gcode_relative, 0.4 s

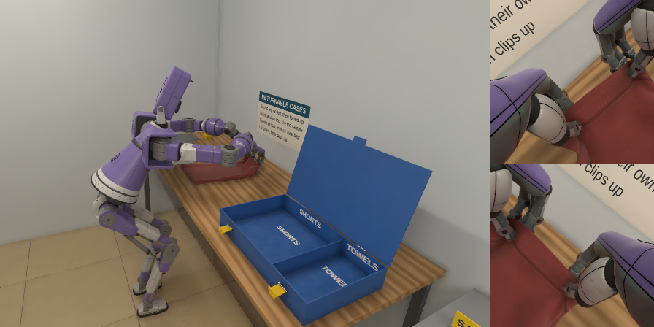R 685 -42 91, 11 8 -99, 95 27 13, 0, tips 17 47 121, 21 59 126, 4 56 124, -13 53 122. L 685 76 91, 12 -9 -99, -95 27 -14, 0, tips 17 -44 122, 21 -58 126, 4 -56 124, -13 -52 122. Base. Camera -193 -1614 789, 42 83 -37, 90 -43 6

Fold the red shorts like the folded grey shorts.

T1 G91 G1 X-21.7 Y0.2 Z33.3 A0.2 B-5.9 C-0.1 S0.0
T2 G91 G1 X-20.6 Y0.3 Z33.0 A-0.2 B-6.1 C0.2 S0.0
T2 M100 (thumb) -0.1 0.2 0.1
